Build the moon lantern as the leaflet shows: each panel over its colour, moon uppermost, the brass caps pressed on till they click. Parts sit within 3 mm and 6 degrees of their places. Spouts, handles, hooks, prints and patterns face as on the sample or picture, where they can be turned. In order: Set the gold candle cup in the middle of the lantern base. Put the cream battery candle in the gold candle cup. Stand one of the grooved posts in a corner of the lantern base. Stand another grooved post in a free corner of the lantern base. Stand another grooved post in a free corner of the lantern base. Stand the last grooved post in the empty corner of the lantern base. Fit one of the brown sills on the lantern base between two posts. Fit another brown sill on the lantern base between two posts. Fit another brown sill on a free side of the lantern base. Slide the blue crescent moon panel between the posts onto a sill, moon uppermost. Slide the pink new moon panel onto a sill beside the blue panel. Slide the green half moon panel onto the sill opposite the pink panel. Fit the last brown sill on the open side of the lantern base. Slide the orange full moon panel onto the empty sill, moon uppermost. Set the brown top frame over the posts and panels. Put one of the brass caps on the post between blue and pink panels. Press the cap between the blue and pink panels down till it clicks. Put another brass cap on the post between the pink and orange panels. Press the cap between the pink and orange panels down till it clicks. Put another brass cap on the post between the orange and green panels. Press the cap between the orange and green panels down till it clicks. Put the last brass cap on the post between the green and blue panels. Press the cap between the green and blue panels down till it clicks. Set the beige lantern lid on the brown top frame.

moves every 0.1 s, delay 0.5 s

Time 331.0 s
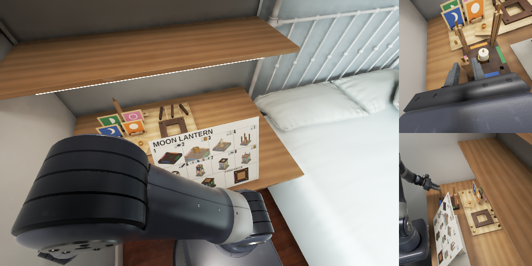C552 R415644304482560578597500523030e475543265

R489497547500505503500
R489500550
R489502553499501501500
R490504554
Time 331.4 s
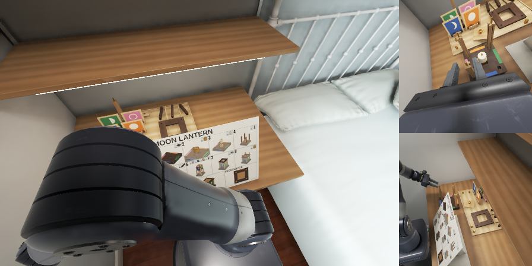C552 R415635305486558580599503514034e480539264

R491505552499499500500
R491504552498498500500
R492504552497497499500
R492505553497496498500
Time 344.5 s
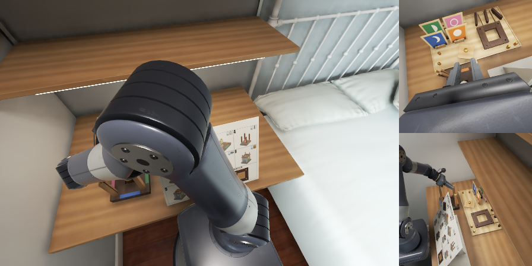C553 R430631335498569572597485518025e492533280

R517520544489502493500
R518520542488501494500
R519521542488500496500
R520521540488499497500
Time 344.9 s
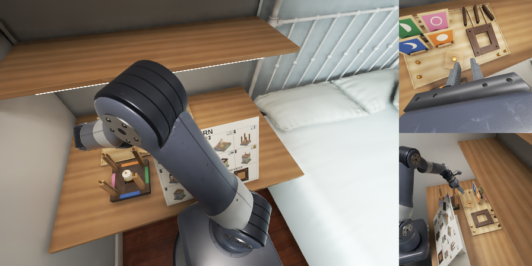C553 R436641358519578559593466514025e483540293

R522522541488499497500
R522522540488498497500
R523522539487498498500
R523520538487497501500
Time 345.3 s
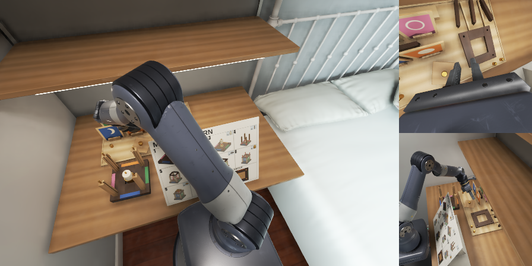C553 R443650377529585544590460519025e479549308

R524519538488495504500
R525516540488494507500
R525512540489493510500
R527506538491492511500
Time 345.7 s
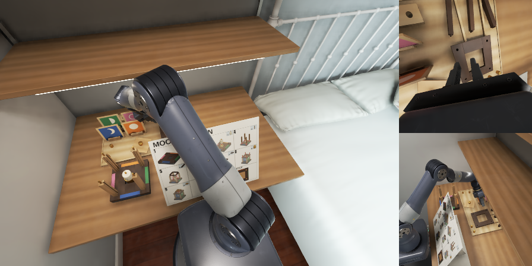C553 R452660395532591527587460528025e480560324

R530501538492491512500
R530496532494492511500
R529493527496494510500
R521493518498497507500
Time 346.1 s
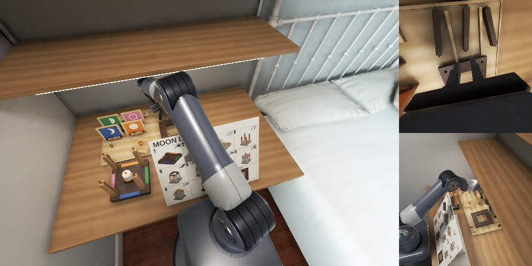C553 R463668412524597511587474541025e486573339

R516495512498499504500
R508497505
hold
hold
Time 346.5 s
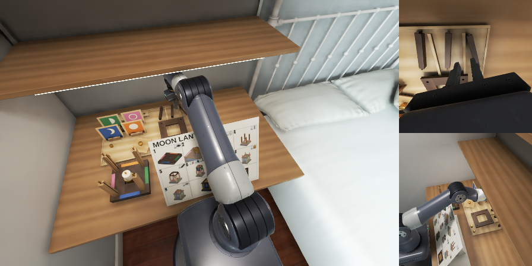C553 R475668427506600501584494553025e498583350

hold
hold
R500499498
hold
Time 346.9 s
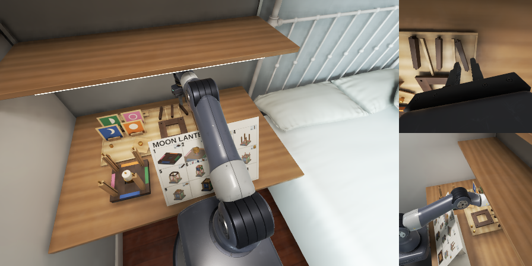C553 R481667432501600499584500555025e504588354

hold
hold
R501506496
R502513494501501501500
R502520493
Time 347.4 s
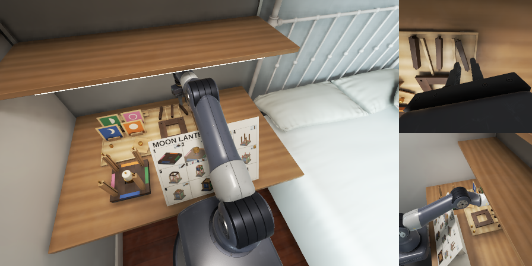C553 R481667432501600499584500555025e504587354

R502524494
R501522497
R501516499500500500475
R500507498
R499502498
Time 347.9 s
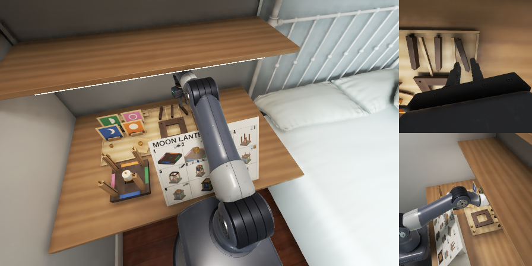C553 R481670430500600500584500554025e504586353

R498499498
hold
hold
hold
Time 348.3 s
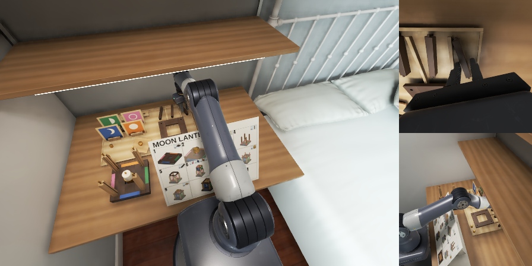C553 R481679429500600500584500554019e504589354

R501491500
R502483500
R504479500502501500500
R508481500503501499500
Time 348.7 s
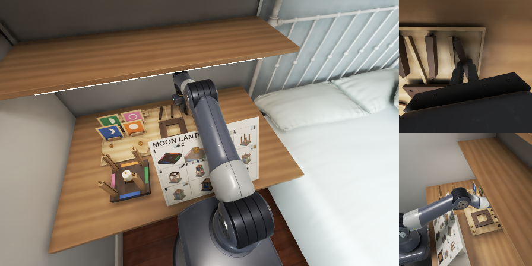C553 R480680429500600500584500554013e503589354

R517489501504501497500
R527499502505501496500
R536505503506501496500
R540506503507500496500
R535504500507500496500
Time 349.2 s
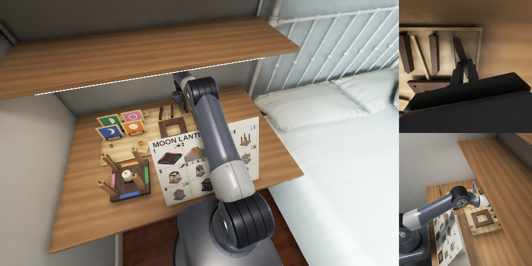C553 R481674429500600501584499554013e504585353

R524500497507500495500
R510497491508499494500
R497495484509498494500
R482490475509496496500
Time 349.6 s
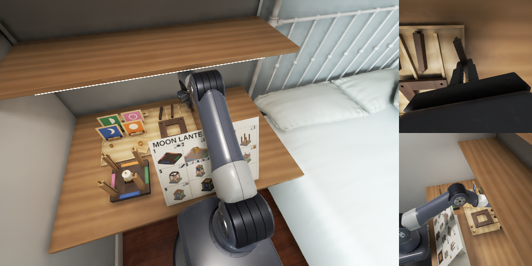C553 R490672430505600507585492552013e508578351

R472487468508493498500
R468485465506490499500
R467484465503488500500
R466483464501487501500
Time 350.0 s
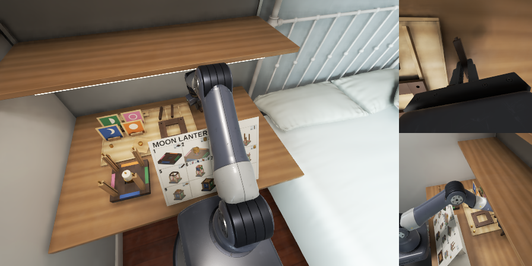C553 R502674428513597519583479551013e511571348

R466483463500486501500
R468484461497485501500
R470484459494485501500
R472484457492484501500
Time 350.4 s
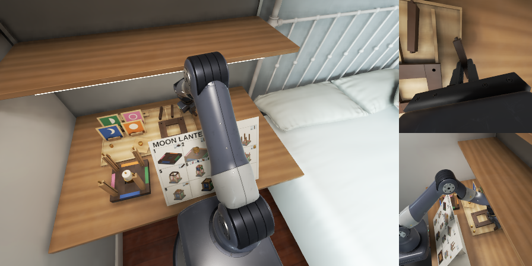C553 R492669416514593533577469556013e505558338

R474484457492484500500
R475482455491485499500
R477481455491487498500
R480480456491488497500
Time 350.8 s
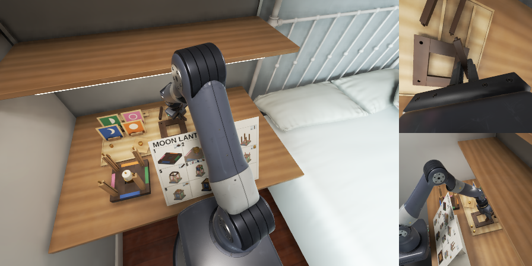C553 R477662400506594535563470571013e501549326

R481479455492489496500
R481477455492491496500
R481475456493491497500
R481474460494491498500
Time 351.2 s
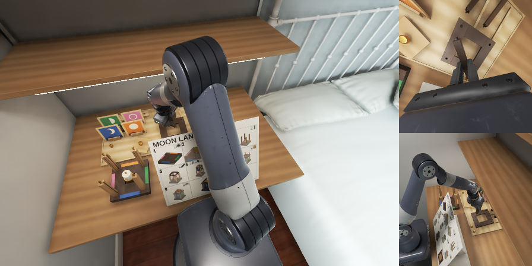C553 R464655381499597524545479587013e499541315

R479474460495490498500
R477478458496488499500
R476484457496486500500
R475492456496484500500
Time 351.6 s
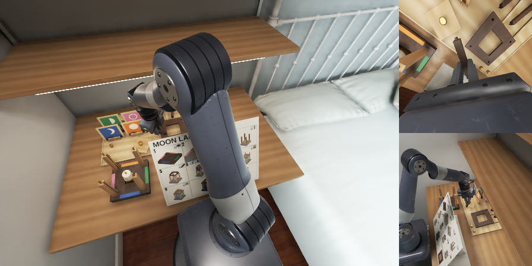C553 R455646362502599512529488595013e499536305

R474499456497483501500
R477503461498484501500
R480504465498486501500
R485504474498490501500
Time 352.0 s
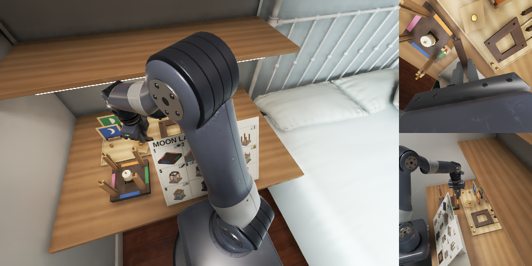C553 R446635344503600506513494599013e499533296

R490502483498493501500
R496501491
R499500497500499501500
hold
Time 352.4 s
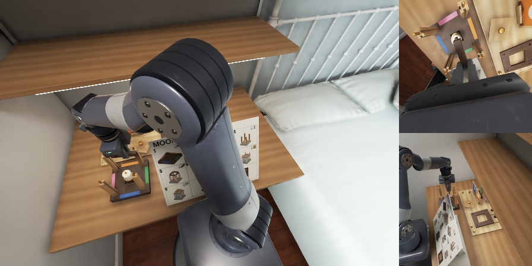C553 R434634326502600503488498599013e496532289

hold
hold
hold
R502499501
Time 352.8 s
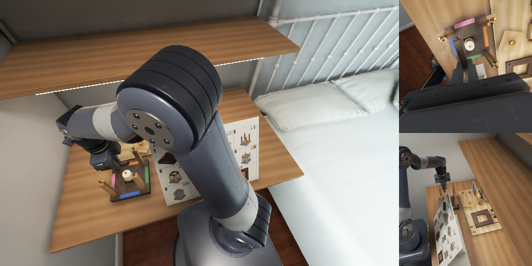C553 R429636318501600500477500597013e494533287

hold
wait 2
R503500494
R505500487499499500500
R506499483
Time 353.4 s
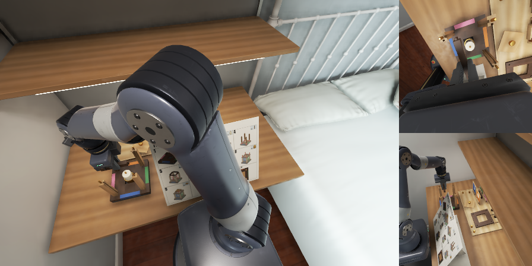C553 R429636318500600501477499597013e494533287

R505499485
R504500488
R503502491
R503506496
R502509498
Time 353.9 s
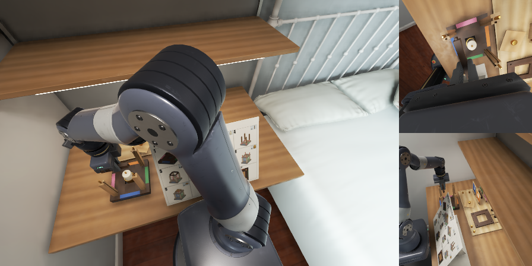C553 R430636315500600500476500597013e495532286

R501511500
R501511500
R501507500
hold
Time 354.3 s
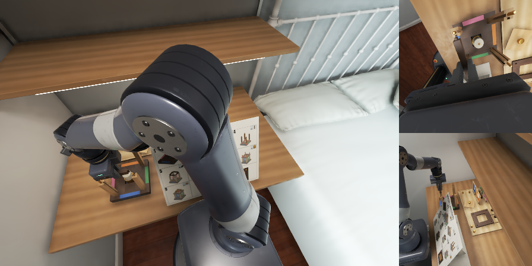C553 R431636310500600500476500597013e497531284

hold
hold
R501502500
R501505500
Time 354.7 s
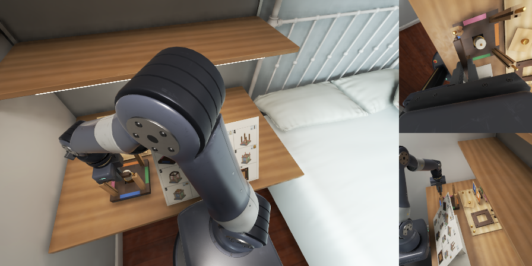C553 R431641309500600500476500597013e494532285

R501504500
hold
hold
R501507500
R501515500
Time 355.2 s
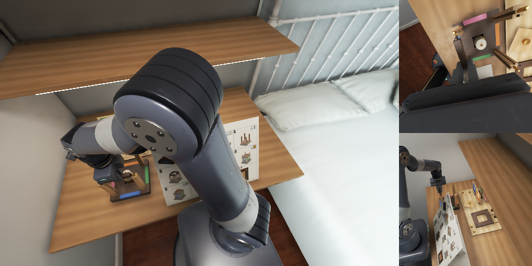C553 R431642309500600500476500597013e494532285

R500523500
R501529500
R501531500
R501532500500501501500
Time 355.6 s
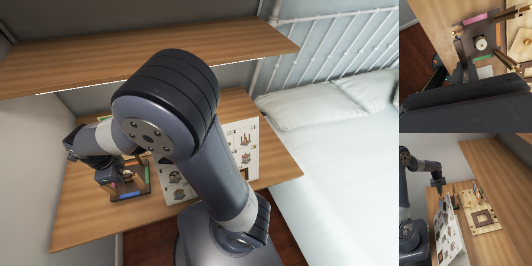C553 R431643309500600500476500597013e493533285

R501533500
R501531500
R501525500
R501521500
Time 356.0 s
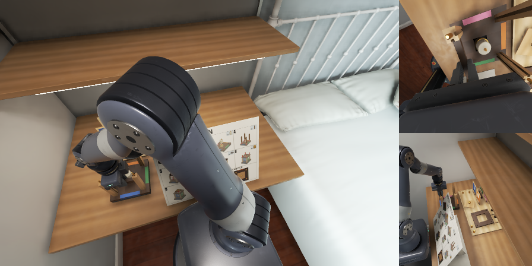C553 R431655309501600500476501597013e488536287

R501515500
R501510500
R501505500
hold
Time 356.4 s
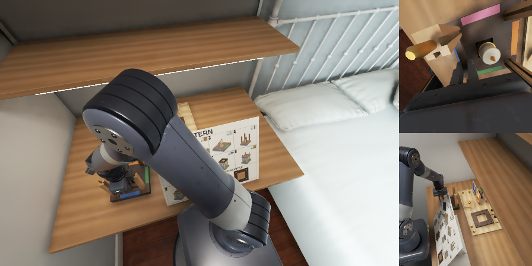C553 R431669309500600499477500597013e479542291

hold
R501500500500500500511
hold
hold
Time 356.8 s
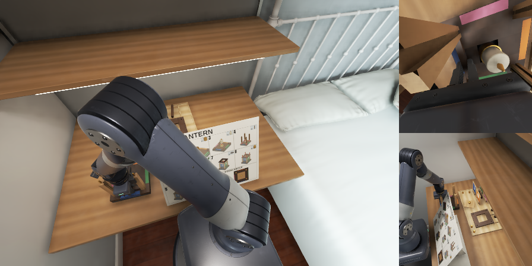C553 R431675309500600500477500597013e475546292

hold
hold
hold
R501490500
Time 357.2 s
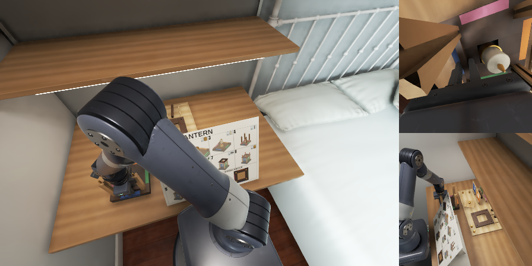C553 R431675309500600500477500597022e474546292

R501480500
R500468500
R500459500
R501453499
R501452499
R500454500
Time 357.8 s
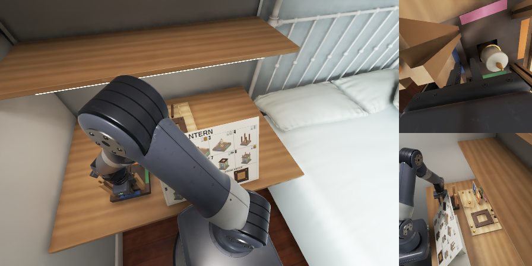C553 R431672309500600500477500597024e475545292

R499460501501500500500
R494465506504502501500
R487468513508503502500
R480468521510504503500
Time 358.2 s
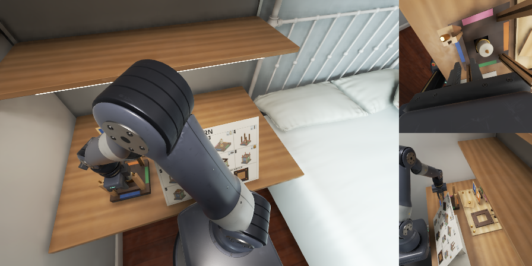C553 R431654309500600500477500597024e485537288

R474466526512506503500
R475466526512506503500
R479467522511505503500
R486473516509504503500
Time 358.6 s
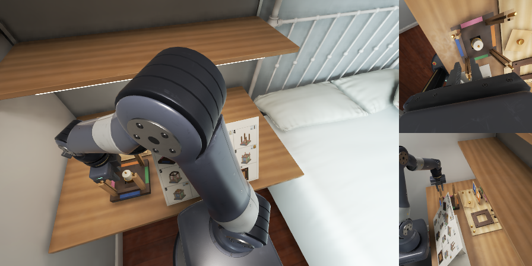C553 R429637311499600504479496598024e495532284

R492482510506503502500
R496491505503502501500
R499497502
hold
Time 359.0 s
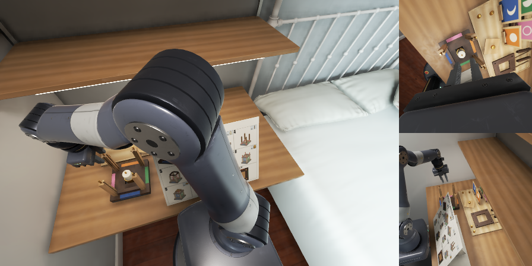C553 R419622322496598522487478597024e494532283

hold
hold
hold
B500505500
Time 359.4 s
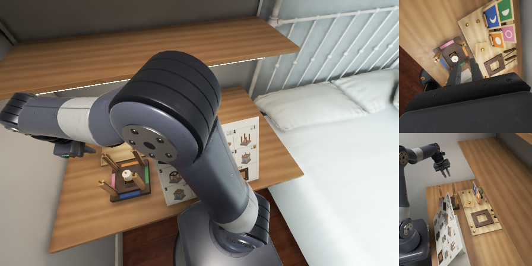C553 R415616325495596529492471595024e494532283

B500516500
B499529500
B499535500
B500529500
hold
R504499501500500501500
R505498501
